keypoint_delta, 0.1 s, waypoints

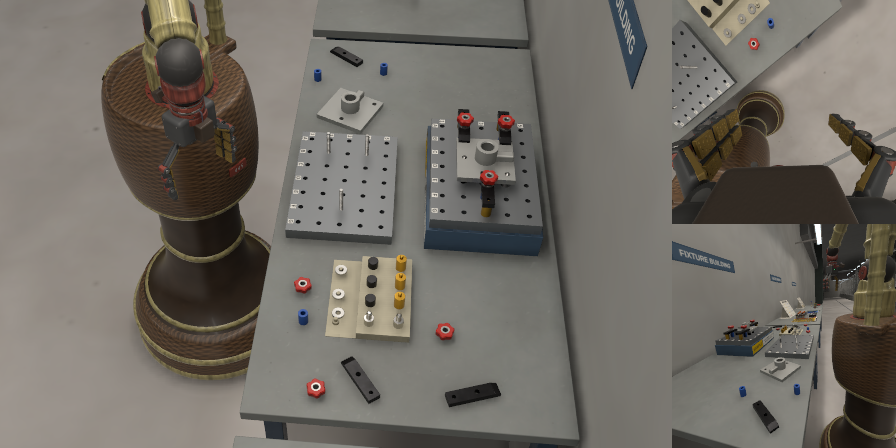R -273 1089 1105, 0 100 0, -63 0 -78, 132. Base. Camera 1427, 0 74 67, 100 0 0

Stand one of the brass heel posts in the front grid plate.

R499500499500500500500501500 B553415626
